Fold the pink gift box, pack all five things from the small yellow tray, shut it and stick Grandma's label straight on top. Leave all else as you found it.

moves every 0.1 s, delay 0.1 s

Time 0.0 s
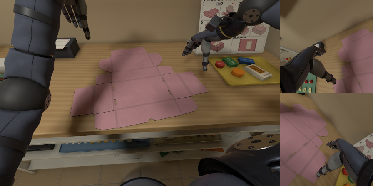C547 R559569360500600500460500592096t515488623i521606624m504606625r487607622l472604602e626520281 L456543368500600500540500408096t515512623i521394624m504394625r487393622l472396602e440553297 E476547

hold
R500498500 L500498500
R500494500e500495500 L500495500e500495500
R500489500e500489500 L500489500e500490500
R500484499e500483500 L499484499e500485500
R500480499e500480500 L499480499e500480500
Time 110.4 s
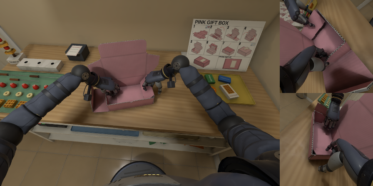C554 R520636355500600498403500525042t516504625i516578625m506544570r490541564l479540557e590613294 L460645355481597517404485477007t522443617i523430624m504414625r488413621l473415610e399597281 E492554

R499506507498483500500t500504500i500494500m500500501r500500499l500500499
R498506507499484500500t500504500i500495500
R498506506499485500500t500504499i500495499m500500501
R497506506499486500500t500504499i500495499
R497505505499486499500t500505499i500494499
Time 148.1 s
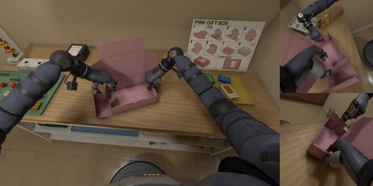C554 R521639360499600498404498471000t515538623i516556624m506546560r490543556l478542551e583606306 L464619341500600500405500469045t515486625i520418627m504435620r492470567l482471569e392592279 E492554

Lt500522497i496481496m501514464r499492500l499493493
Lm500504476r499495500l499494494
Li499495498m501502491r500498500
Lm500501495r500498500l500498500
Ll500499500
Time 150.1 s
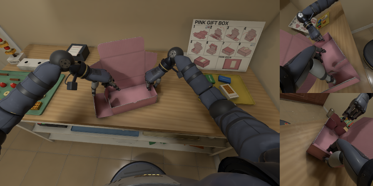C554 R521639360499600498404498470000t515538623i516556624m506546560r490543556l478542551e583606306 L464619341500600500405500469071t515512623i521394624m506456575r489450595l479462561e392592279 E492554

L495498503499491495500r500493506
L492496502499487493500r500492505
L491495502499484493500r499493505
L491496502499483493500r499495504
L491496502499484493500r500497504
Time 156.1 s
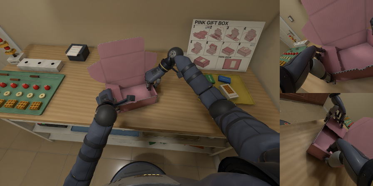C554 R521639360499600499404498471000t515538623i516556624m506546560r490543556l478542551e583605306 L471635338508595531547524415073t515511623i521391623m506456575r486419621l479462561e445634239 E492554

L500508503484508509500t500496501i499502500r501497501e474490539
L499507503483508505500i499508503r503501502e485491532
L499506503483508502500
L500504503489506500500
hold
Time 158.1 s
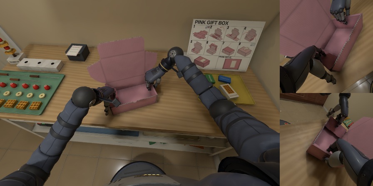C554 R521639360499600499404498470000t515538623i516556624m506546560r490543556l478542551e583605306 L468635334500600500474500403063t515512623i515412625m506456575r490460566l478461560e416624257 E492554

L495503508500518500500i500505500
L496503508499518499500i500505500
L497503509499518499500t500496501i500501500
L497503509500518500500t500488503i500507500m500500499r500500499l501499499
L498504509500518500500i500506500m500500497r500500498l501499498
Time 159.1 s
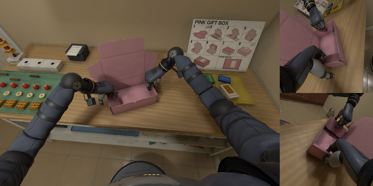C554 R521639360499600499404498471000t515538623i516556624m506546560r490543556l478542551e583605306 L465636340500600500419500441040t515496626i515425625m506456571r490460563l479461557e404614265 E492554

L502503507500515500500
L502503507499514500500t500497500i500504500
L502502508499513500500t500496500i500505500
L503502507500512500500t500496500i500505500
L504502505500507500500t500496499i500504499
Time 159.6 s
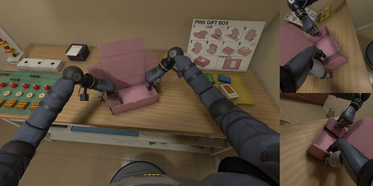C554 R521639360499600499404498471000t515538623i516556624m506546560r490543556l478542551e583605306 L466636342500600500407500465033t515492625i516431625m506457570r490460563l479460557e405611272 E492554

L503502504t500495499i500505499
L502502504t500494499i500506499
Lt500495500i500507500
Lt500495500i500507500
Lt500495499i501507499
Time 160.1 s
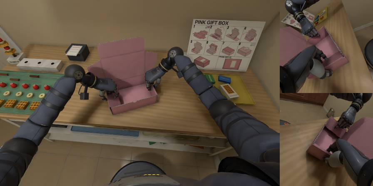C554 R521639360499600499404498470000t515538623i516556624m506546560r490543556l478542551e583605306 L467636343500600500405500468023t515484624i515436625m506457570r490460563l479460557e406610274 E492554

Lt500495499i501509498
Lt500495499i501509498
hold
Lt500496500
L502502503t500495500i501507499
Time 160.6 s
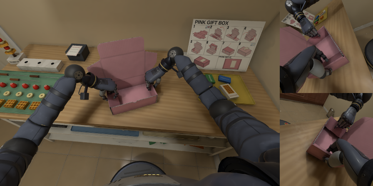C554 R521639360499600498404498470000t515538623i516556624m506546560r490543556l478542551e583605306 L467636343500600500405500468017t516480624i516440625m506457570r490460563l479460557e406610274 E492554

L503502504i501507499
Lt500493499i501508498
Lt500490498i501508498m500500499r500499499l500500499
L501502503t500488498i501508498
L500502503t500488498i501507498r500499499
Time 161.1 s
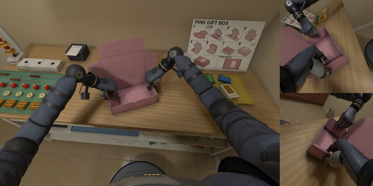C554 R521639360499600499404498471000t515538623i516556624m506546560r490543556l478542551e583605306 L468636343500600500405500468013t516479624i516445624m506457570r490459562l478460556e407610274 E492554

L498502502t501486498i501508498m500500499r500500499
L497502501t501485497i502509497l501499499
L496503501t501485497i502512496m500500498r500500498
L495505501t502485496i503516494
L494505500t502485496i503518493l500500499
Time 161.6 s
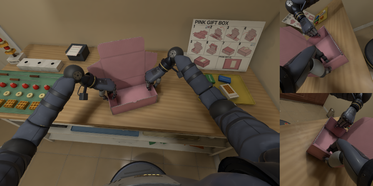C554 R521639360499600498404498470000t515538623i516556624m506546560r490543556l478542551e583605306 L467636342501600500405501468008t515473624i516444625m506456568r490459561l479460555e406610273 E492554

L494505500i503520492m500499499
L494506500i502523490r500499499l500500499
L494506499t501487497i502526489m500499499
Lt501487496i502527487r500499499l500500499
Lt502487496i504528487m500500499r500500499
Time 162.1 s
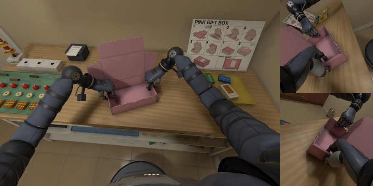C554 R521639360499600499404498470000t515538623i516556624m506546560r490543556l478542551e582605306 L465636342501600501405502468005t515469623i516442626m506455567r490458559l478460554e404610272 E492554

Lt503486495i506529486m500500498r500500498l500499499
Lt503485495i505528487
Lt503484495i506529486
Lt503483494i506530485l501500499
L495506501499500501500i506531485m500500499r500499499
L493507501500500497500t503486496i505528488m500500498l500500499
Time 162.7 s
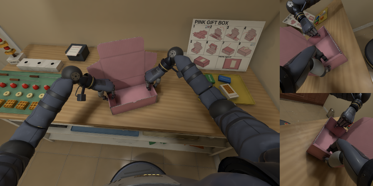C554 R521639360499600498404498470000t515538623i516556624m506546560r490543556l478542551e582605306 L465636342501600501405502468005t515469623i516443626m506455565r490458557l478459552e404610272 E492554

L492509501501500492500t503489497i505525489
L491509500503499489500t503491498i504524490r499500499
L491510500503499489500t503493498i504523490
L491511500503500489500t503495499i504522491
L493513500503500490500t502497500
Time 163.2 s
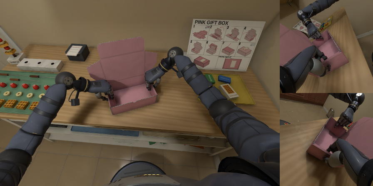C554 R521639360499600498404498470000t515538623i516556624m506546560r490543556l478542551e582605306 L464637342520598507407521469004t516467622i517441627m506455563r490457556l478459551e403613265 E492554

L495514501502500491500t501498500
L497516502501500493500i504522492
L497517502
L496518502t499492498i503519493
L496520501498500502500t499492498
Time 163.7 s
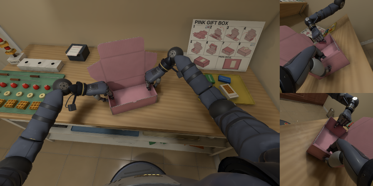C553 R521639361499600499404498471000t515538623i516556624m506546560r490543556l478542551e582605307 L465638342533594512411535471006t517470623i517443627m506455562r490457556l478459551e404616260 E492554

L495521501
hold
hold
hold
L496521501
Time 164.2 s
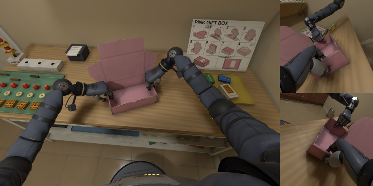C553 R521639361499600499404498471000t515538623i516556624m506546560r490543556l478542551e582605307 L464638343533594512411535471006t517469623i516443626m506454562r490457556l478459551e403616261 E492554

L495524501497500502500
L495528501497500503500
L494529501
L494530501t499494498i503517493
hold
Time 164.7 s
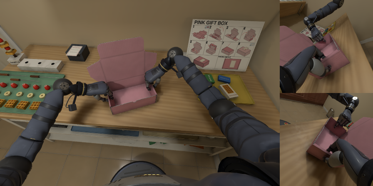C553 R521639361499600499404498471000t515538623i516556624m506546560r490543556l478542551e582606307 L464638343531594513410533471005t517469623i516444626m506453562r490457556l478459551e403616261 E492554

hold
hold
hold
hold
hold
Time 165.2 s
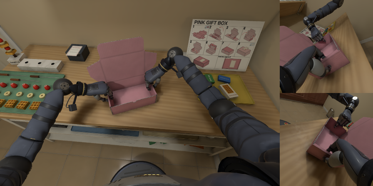C553 R521639361499600499404498471000t515538623i516556624m506546560r490543556l478542551e582605307 L464638343530594513410533471004t517469622i516446625m506453562r490457556l478459551e403616261 E492554

hold
hold
L495530501495499502500t500486496i504522490
L496530501t501479493i506528486
L497530501495500503500
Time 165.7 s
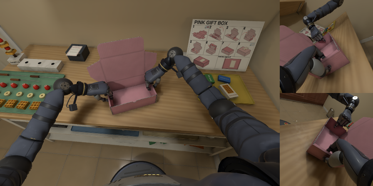C553 R521639361499600499404498471000t515538623i516556624m506546560r490543556l478542551e582605307 L464638343529595513410531470003t517469622i517448625m506453562r490457556l478459551e403616261 E492554

L498530502t501478492i505527486
L498530502495500501500t501478492
L498531502
hold
hold
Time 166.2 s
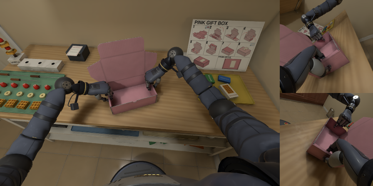C553 R521639361499600499404498471000t515538623i516556624m506546560r490543556l478542551e582606308 L465638343526596512409529470001t517468622i517451625m506453562r490457556l478459551e403616263 E492554

hold
hold
hold
hold
hold
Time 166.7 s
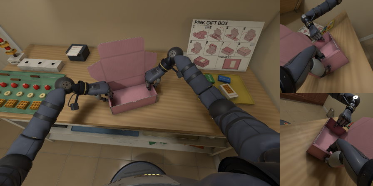C553 R521639361499600499404498471000t515538623i516556624m506546560r490543556l478542551e582605308 L465639343526596512409528470001t517468622i517451625m506453562r490457556l478459551e403616263 E492554

hold
hold
hold
hold
L498531502496500500500t501481494i505524487l500499499
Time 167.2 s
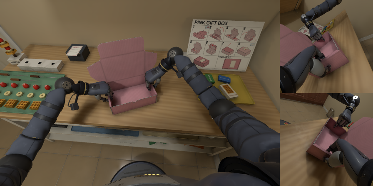C553 R521639361499600499404499471000t515538623i516556624m506546560r490543556l478542551e582605308 L465639343526596512409528470001t517468622i517450625m506453562r490457556l478459551e403616263 E492554

L497532502495500501500t500485496i504520490
L497533501495500502500t500488497i503517492
L496534501495500502500t500490498i503515493r500499500l501500500
Lt499491498i502513494
Lt499492499i502512495
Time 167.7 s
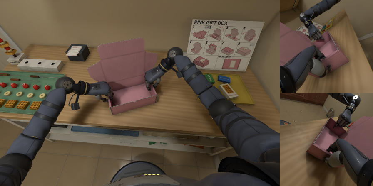C553 R521639361499600499404498471000t515538623i516556624m506546560r490543556l478542551e582606308 L465639343524597511408526470002t517469622i517451625m506453561r490457556l478458551e403615263 E492554

Li502511496
Lt500492499i502510496
hold
Lt500492498i502509496
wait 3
R501518503497499498500t503523490i504478490 L494522500494500503500t500487497i502514494
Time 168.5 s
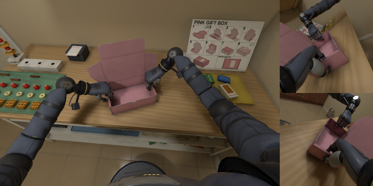C553 R521639361499600499404498471000t515538623i516556624m506546560r490543556l478542551e582606307 L465639344524596511408526470004t516471623i518451624m506454561r490457556l478458551e403615263 E492554

R499516503497498498500t503521491i504479491 L494513500493500506500t500484496i502516493
R499514503498498498500t503520492i504481492 L495508501493500508500t501483495i504519491
R500512502t502519492i503482492 L497504502494499510500i504521491
R500510502t501518493i503482493 L499503502495499510500
R501509501i503483493 L499502502495500509500
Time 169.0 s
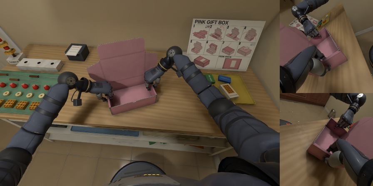C554 R520639360500600498405499468000t516538623i516556624m506545561r490543556l478542551e581605307 L464639342510599504406511468001t516468623i517449626m506455562r490457556l478458551e403613266 E492554

R501509500498502499500 L498501503496502507500
R502508498499504499500t501517493 L497500504498503505500
R503508495499506499500 L496501506499505503500
R503508492499508499500 L495501508500507502500
R504508490499509499500 L495501509500509501500
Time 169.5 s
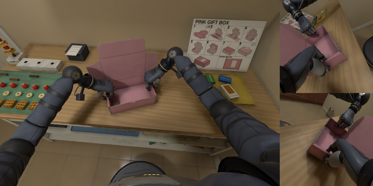C554 R520639358500600497403499474000t515538623i516557624m506545561r490543556l478542551e583606305 L464639343501600499403501474001t516469624i517450625m506455563r490457556l478458551e405610271 E492554

R505508488499509499500 L496501510500509500500
R505508488499509499500 L497502510500509500500
R504507490499509499500 L497502509500508501500
R504507492499507499500t503516494i503483493 L497501507500507501500
R502507495499504499500 L497501504
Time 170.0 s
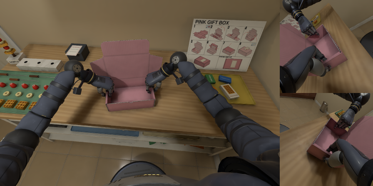C554 R521639353499600497401499490000t515538623i516557624m506545562r490543556l478542551e588610299 L463639347501600500401501489001t516469624i517451625m506455563r490457556l478458551e407607278 E492554

R502507496 L497501502500502501500
R503507497499501499500
L498501501
hold
R500500500500500500500 L500500500500500500500
hold
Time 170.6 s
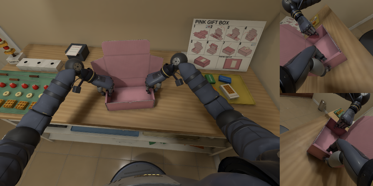C554 R521639352499600498400499492000t515538623i516557624m506545562r490543556l478542551e589610297 L463639348501600500400501492001t516469624i517451625m506455563r490457556l478458551e408606279 E492554

Lt501482494i504518491
hold
hold
R501502500t502511496i502489496 Lt500488496i502512495
R503506499499500499500t500503499i500497499 L498502500t500497499i500503499
R504508498t500499500i500501500 L498503501t500501500i500499500
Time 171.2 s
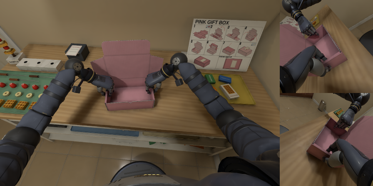C554 R521639352499600498400499492000t516538623i516557624m506545562r490543556l478542551e589610297 L463639348501600500400501492002t516470624i517451625m506455563r490457556l478458551e408606279 E492554

R503509498t500497500i500502500 Lt500503500i500499500
Rt500496500i499503500 Lt500505500i500499499
R503508499499500499500t500494500i499505500r500499501l500500501 Lt500506500i499495499m500500501r500501501l500500501
Rt500485501i499514501m500498507r500498503l500499504 Lt499512501i498478500m500501505r500502503l500502503
Rt500482501i500517501m500497511r500499503l500499503 Lt499517501i499470499r501503505l501503504
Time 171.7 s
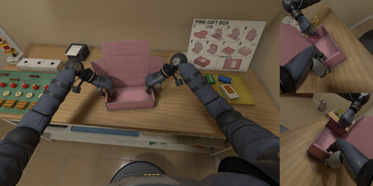C554 R521639353500600497400500492006t515533623i515561625m506546561r490543556l478542551e589610297 L462639348501600500400501492009t516474623i516446625m506455563r490457556l478458551e408606279 E492554

Ri500514500m500498514r500498506l501498505 Lt499512501i499477500m500501511r500502506l500501503
Rt500492500m500499512r500499505l500499503 Lt500504500i500492500m500500509r500500504l500500502
Rm500500511r500500504l500500503 Lt500498500m500500509r500500502l500500502
Ri500501500m499501511r500500502l500500502 L500505501m500499509r500500502
Rm499501512r500500502 Lm500499510r500500502l500500502
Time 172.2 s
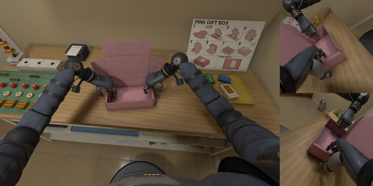C554 R521638353499600498400499492030t515515624i515579625m507542568r490541563l478540557e589610298 L462638349501600500400501492034t515487624i515420625m506457569r490459563l478460556e407606280 E492554

Rm499502513l501500501 Lm500498511r500500502
R500512499m499503513r500500502l501500501 L501506501r500500502l501500502
R500510499m499504513 L502504501m499496510
R499508499m499505513 L502502501m499495510
R498507499m500506512 L501501501l500501501
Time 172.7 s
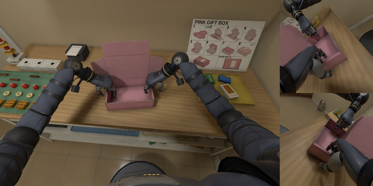C554 R522637353499600498400499493030t515514624i515579625m506540572r490541566l479540559e589610298 L462637349501600501400501492032t515486625i515421625m507458575r490460566l479460558e407606280 E492554

R497502499m500507512 L500493501m500500501
R497490499m500508512 L500480501m500501496
R499477500499501499500m499507508 L498468501499499500500m500502495
R504466501499504499500 L494461500499495499500
R510465500500507499500m500498495 L490463499499490497500m500501498
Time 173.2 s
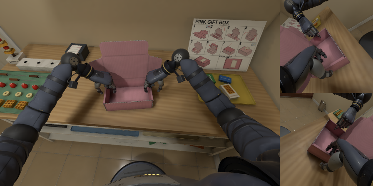C554 R522632352500600497400500493034t515514624i515579625m506548585r490541566l479540559e590608299 L462630348501600499400500492033t515486625i515421625m506455579r490460566l478461559e407603281 E492554

R517475499500512500500m501496494 L485473498499486495500m500500496
R521486499500516500500m501496493 L481483497498484495500m500500497
R523492499500517499500 L480488497498483494500
R523493499500517499500m500498495 L481488498498482494500
R523493499500517499500m500499497 L481488497498482494500
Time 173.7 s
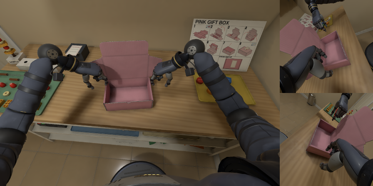C554 R531620352500600497401501516032t515514624i515579625m506545577r490541566l479540559e598605296 L454616347509600498406508467033t515486625i515421625m506456575r490460566l478461559e399601276 E492554

R522493499500516500500 L480488497498483495500
R519495500500513500500 L480488497498483495500
R513497500500510499500 L481488498498482494500
R506498500 L482488499497483494500
L483487501496483494500
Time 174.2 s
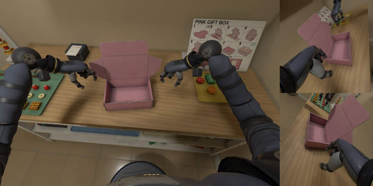C554 R541617352500600497409502542032t515514624i515579625m506544575r490541566l479540559e606605290 L444609346520598499424516437033t515486625i515421625m506456575r490460566l478461559e392602267 E492554

R500500500500500500500 L485486503496483493500
L488485504495484492500
L489484505494485492500
L490484507494485492500
L491484508493485491500
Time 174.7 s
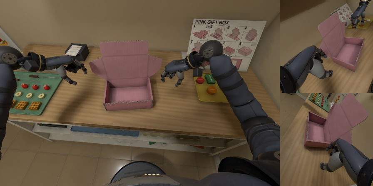C554 R542617352500600497410502543032t515514624i515579625m506544575r490541566l479540559e606605290 L437601347534594499449518416033t515486625i515421625m506456575r490460566l478461559e389601263 E492554

L493484509493485491500
L493483509493486491500
L493483508493486491500
L493483508493485491500
L493484508494485491500
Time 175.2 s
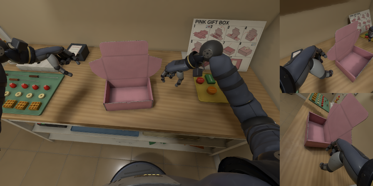C554 R542617352501600497410502543032t515514624i515579625m506544575r490541566l479540559e606605290 L433592352550587499477512403033t515486625i515421625m506456575r490460566l478461559e389598265 E492554

L493484508494486491500
L493484508494487492500
L494486507494488493500
L496490505495491495500
hold
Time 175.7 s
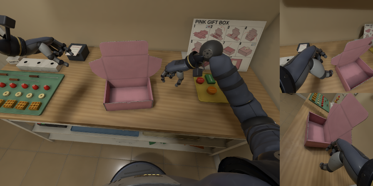C554 R542617352501600497410502543032t515514624i515579625m506544575r490541566l479540559e606605290 L430583357563578503504501400033t515486625i515421625m506456575r490460566l478461559e389596269 E492554

L499499500500499499500
hold
hold
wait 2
L500500499
L500499497
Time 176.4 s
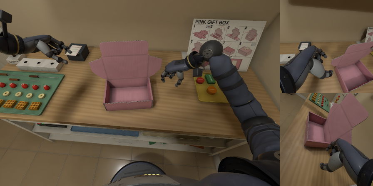C554 R542617352501600497410502543032t515514624i515579625m506544575r490541566l479540559e606605290 L429581357565576505508499400033t515486625i515421625m506456575r490460566l478461559e388595269 E492554

hold
hold
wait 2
Rt500498501i500504501m500500503
Rt499490502i503512502m499504520
Rt500481500i505517501m498525542
